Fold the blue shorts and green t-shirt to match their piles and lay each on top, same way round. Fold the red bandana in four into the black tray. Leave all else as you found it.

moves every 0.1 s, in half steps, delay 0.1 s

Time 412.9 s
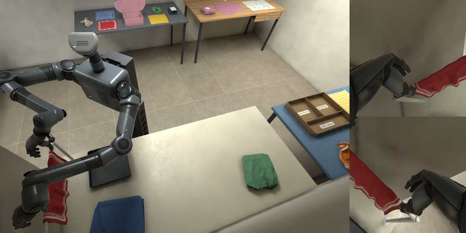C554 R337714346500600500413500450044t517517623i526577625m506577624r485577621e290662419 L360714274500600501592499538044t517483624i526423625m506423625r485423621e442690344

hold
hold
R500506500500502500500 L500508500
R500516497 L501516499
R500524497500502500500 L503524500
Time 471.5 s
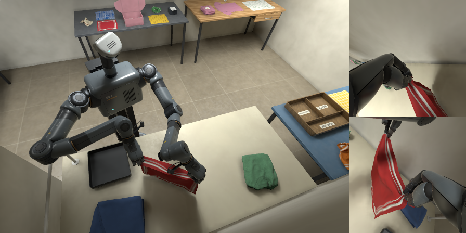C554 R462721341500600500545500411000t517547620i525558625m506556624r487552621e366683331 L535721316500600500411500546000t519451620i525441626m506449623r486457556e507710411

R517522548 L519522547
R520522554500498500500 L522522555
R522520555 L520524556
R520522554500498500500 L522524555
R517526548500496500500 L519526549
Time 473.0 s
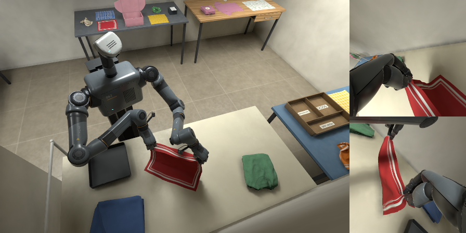C554 R475747375500600500550500413000t517547620i525558625m506556624r487552621e396701335 L547748351500600501411500546000t519451620i525441626m506449623r486457556e513735446

R509538534500498500500 L512538534
R510538535 L509538534e500512542
R510540532500498500500 L509538534
R510540532 L510540532
R509538534501498499500 L510540532
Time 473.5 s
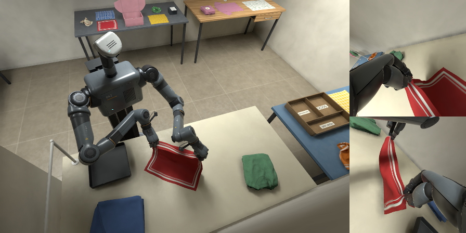C554 R477758384500600500551500414000t517547620i525558625m506556624r487552621e403706340 L550758360500600501411500546000t519451620i525441626m506449623r486457556e512739457

R509540534 L509538534
R509540534500498500500 L509538534
R507540532499496499500e526514520 L509538534
R507538530 L509538531
R507530524 L507530524
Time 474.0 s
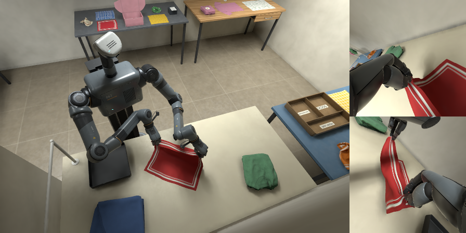C554 R480770394500600499553499415000t517547620i525558625m506556624r487552621e410712345 L552769369500600501411500546000t519451620i525441626m506449623r486457556e510742467

R504520516 L504520516
R500510508 L501510507
hold
R500500500
hold
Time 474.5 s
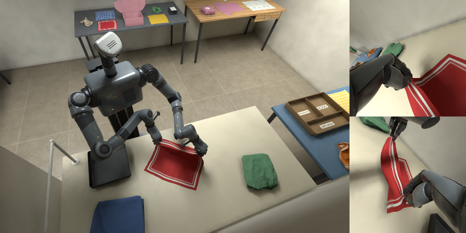C554 R481773397501600499553499415000t517547620i525558625m506556624r487552621e411714347 L553773372501600501411500546000t519451620i525441626m506449623r486457556e509743470

hold
hold
hold
R496496490 L496496490
R493492482 L493490479
R490490473501502501500 L489488469499502501500
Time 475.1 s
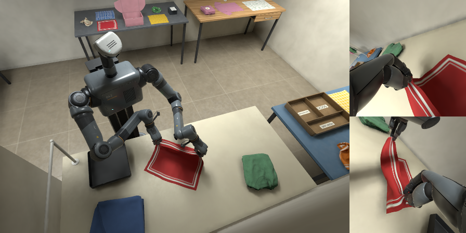C554 R480772395501600499553499415000t517547620i525558625m506556624r487552621e410713346 L553772370500600501411500546000t519451620i525441626m506449623r486457556e509743467

R489490469 L487488462
R487492468500502500500 L487490462
R487496468500504500500 L488494463499500499500
R489500469 L488498466
R490502470e480486486 L487500465
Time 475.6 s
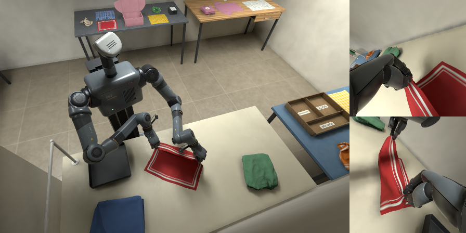C554 R477771386500600500551500414000t517547620i525558625m506556624r487552621e402711341 L549770360500600500411500546000t519451620i525441626m506449623r486457556e509742458

R491506472499502501500e484486487 L488508466
R489514472 L490514468
R490522473500502500500 L491520469
R490526473 L490526470
R491530475500502500500 L489530469
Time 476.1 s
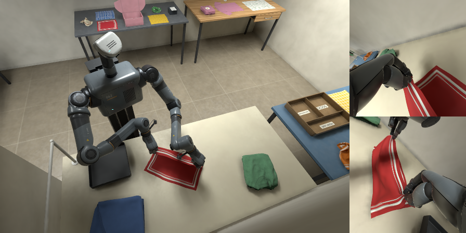C554 R474775378500600500550500413000t517547620i525558625m506556624r487552621e397709338 L546775351500600500411500546000t519451620i525441626m506449623r486457556e507741450

R491534475 L490534470
R491536477500502500500 L491536472
R490536476 L493536473e497496480
R491534475e486500497 L490534473e496494479
R491532477500502500500e489500497 L491532475
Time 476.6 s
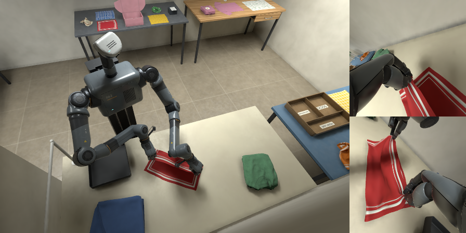C554 R472785371499600500548500413000t517547620i525558625m506556624r487552621e392711338 L544785343500600500411500546000t519451620i525441626m506449623r486457556e505740444

R491530477e487504499 L491532475
R491532477500502500500e486506500 L491530475
R491530477e489504500 L491530475
R493530479501502499500 L491532475
R493532479501504499500 L491534477
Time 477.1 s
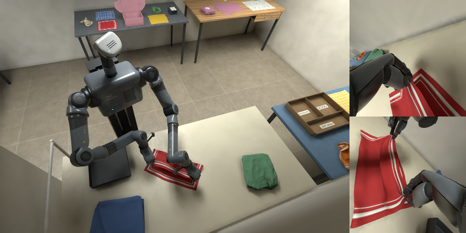C554 R470794365500600500547500412000t517547620i525558625m506556624r487552621e389712338 L542794336500600500411500546000t519451620i525441626m506449623r486457556e502739436

R491534477 L491532477
R491532480 L493532479
R493530482500502500500 L493532479
R493526484 L494526483
R496518490e501500501 L497516489
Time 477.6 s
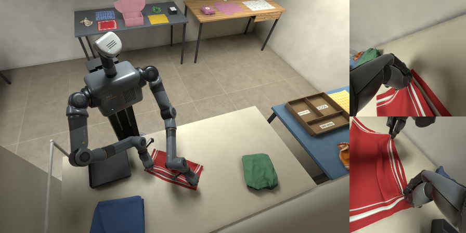C554 R468803360500600501545501411000t517547620i525558625m506556624r487552621e386715339 L540803330500600500411500546000t519451620i525441626m506449623r486457556e498736428

R497508494 L499508496
hold
R500500500
L500500500
hold
hold
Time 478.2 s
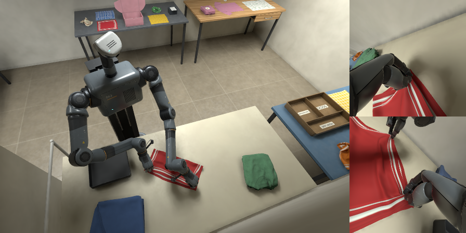C554 R468804359500600501545501411000t517547620i525558625m506556624r487552621e387714339 L540804329500600500411500546000t519451620i525441626m506449623r486457556e497736427

R499500496 L500502494
R496500490497502500500 L499504490500502500500
R493504487 L496508487
R494508489500500500500 L496510487
R497508492 L497506492
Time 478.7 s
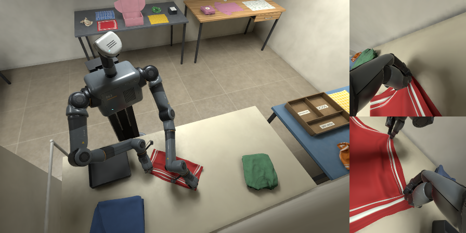C554 R467805356500600500544500410000t517547620i525558625m506556624r487552621e386714339 L539806327500600500412500547000t519451620i525441626m506449623r486457556e495734423

L499504496
R500502500t504520490i499482493m500492496r500502500 L503502497t502481490i498519492m500510495r500501502
Rt502502499i499492497m500498499r500505500 L504500499t499498499i499509496m500501499r500503506
Rt500487503i500503500m500506500r499508499 L507500499t498515503i500498499m500490502r500501506
Rt500488503i500501500m500503500r499506500 L507500499t498513504i500502499m500494502r500502507
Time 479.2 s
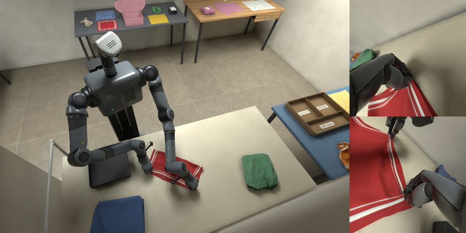C554 R466805356500600500544500410000t517544621i525558624m506557624r487556621e385715339 L540806326500600500412500547000t519453620i525440625m506447623r487459561e495733421

Rt500481503i501507500m500509500r499509500 L507500499t497520504i500497499m500488502r500500506
Rt500492501i500503500m500503500r500504501 L506500497t499509502i500498500m500495501r500501504
Rt500492500i501507500m500507500r499508500 L507500499t500509500i501492500m500492500
Rt500499500i500502500m500501500r500502500 L507498499t500500499i500498500m500500499
Rt500494500i501507500m500507500r499507500 L507498499t500504499i501494500m500495499
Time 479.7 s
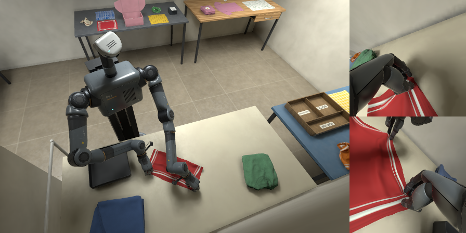C554 R466805356500600500544500410021t517528623i525565625m506565624r486566621e385715339 L542806325500600500412500547019t517471624i525436625m506435625r487460567e495731420

Rt500498500i500502500m500502500r500502500 L506500497t500501500i500499500m500499500
Rt500493500i501507500m500507500r499507500 L504500499t500507500i501493500m500493500
R500496500 L504496499t500507500i501493500m500493500
R500490500 L504492499m500494500
R500484500 L503484500
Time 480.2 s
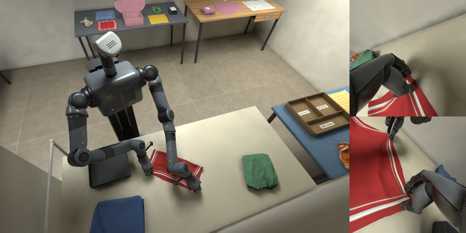C554 R467804356500600500544500410035t517521624i526573625m506572624r485573621e385714338 L543805325500600500412500547033t517478623i526428625m506428624r487460567e495730419

R500474503 L501472501
R500462503 L501462504
R500454506e499476487 L499454507
R503452508e501474487 L499452510
R503458508 L497460511
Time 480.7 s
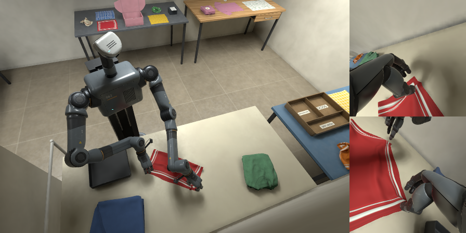C554 R467794357500600500544500410036t517521624i526573625m506573624r485573621e384709336 L543795326500600500412500547035t517479623i526427625m506427624r487460567e499733425

R503470508 L499470510
R503486506 L499486507
R500496500
hold
R500500500
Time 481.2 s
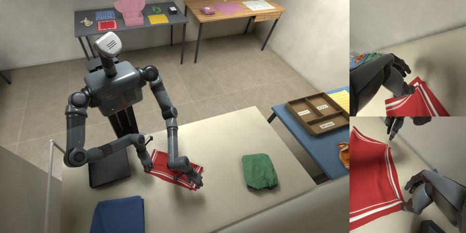C554 R467790358500600500544500410036t517521624i526573625m506573624r485573621e384708335 L543791328500600500412500547035t517479623i526427625m506427624r487460567e501734427

Rt500502500i500498500m500498500r500498500 Lt500499500i500502500m500502500
R504498496500492500500t500505499m500499500 L496498510t500496500
R511498489500484500500t500502500m500499500 L492496523500504500500t500499500m500501500
R517498483500476500500t500505500i500498500 L489496534500506500500t500496500i500501500m500501500
R521498479500470500500t500499500i500499500 L486496543500506500500t500501500m500500501e513522552
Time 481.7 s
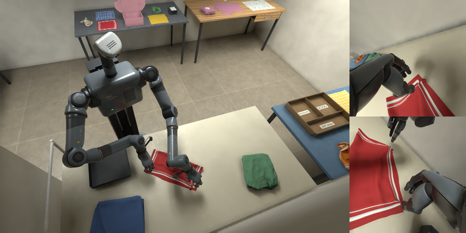C554 R469790356500600499554500416031t517524623i526571625m506572624r485571621e384705334 L541790332500600500413500549031t517477623i526429625m506429624r487460567e501738433

R524498479501466499500t500499500i500500501 L486498548500508500500
R527498479501466499500i500501500e500472492 L485498547500508500500
R530498479500468500500e507472493 L485498547501508501500m500500499
R532500481500466500500e508476494 L485500547501508501500m500500499
R532500481501466499500 L485500547500506500500
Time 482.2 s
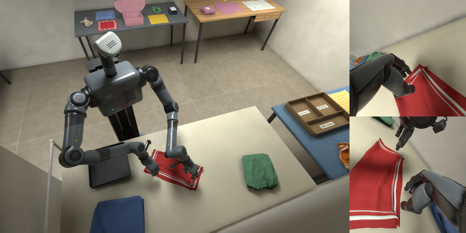C554 R477789350500600499578500438032t517523623i526571625m506572624r485571621e385698332 L537790345500600500417500556032t517478623i526429625m506429624r487460567e504743449

R532500481501468499500 L485500550500506500500
R534500483501468499500 L483500548501508501500
R537500483500466500500 L480502548501510501500
R539502483500468500500 L476504547500510500500
R544504484501468499500 L471504547500508500500
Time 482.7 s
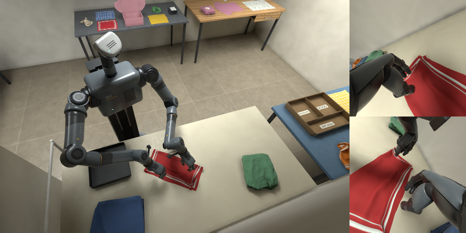C554 R487790345500600500594500466032t517523623i526571625m506572624r485571621e390694332 L532790358501600499422501562032t517478623i526429625m506429624r487460567e503746464

R547506487501466499500 L465506544501508501500
R549508487500468500500 L461508543501510501500
R552510487500468500500 L458508543500510500500e493500550
R551510488500468500500 L458508543500508500500
R541506490500476500500 L466508534501506501500
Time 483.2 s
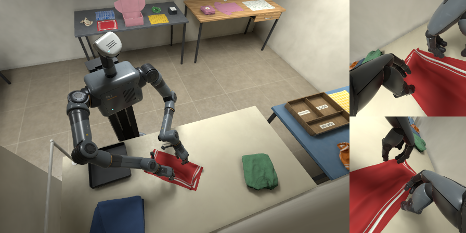C554 R501792342499600500600501497032t517523623i526571625m506572624r485571621e407689336 L521792370501600500427501569032t517478623i526429625m506429624r487460567e500747478

R528502494500484500500 L478506523501504501500
R514500497 L487502510
R503500497500498497500 L496500501500502500500
hold
R499500499500500500500
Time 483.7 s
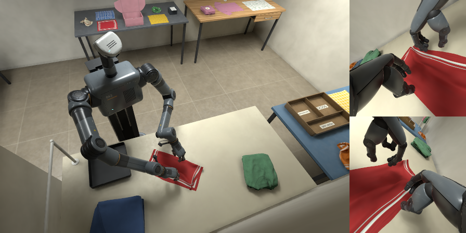C554 R505793341501600500600499505032t517523623i526571625m506572624r485571621e412688339 L518793373500600500429500571032t517478623i526429625m506429624r487460567e499747481

L500500500
hold
R500502500
R501508501 L500508500
R503518503 L499520499
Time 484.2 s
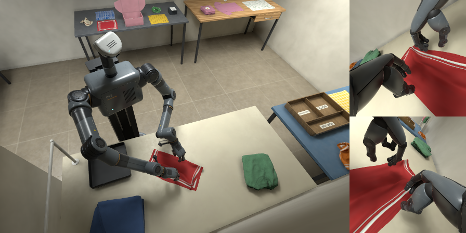C554 R505793341500600500600500505032t517523623i526571625m506572624r485571621e413688339 L518793373500600500429500570032t517478623i526429625m506429624r487460567e499748481

R503528503 L500530500
R504534504 L501536499
R507536504 L501538499
R507534504 L501536499
R503528503 L500530500
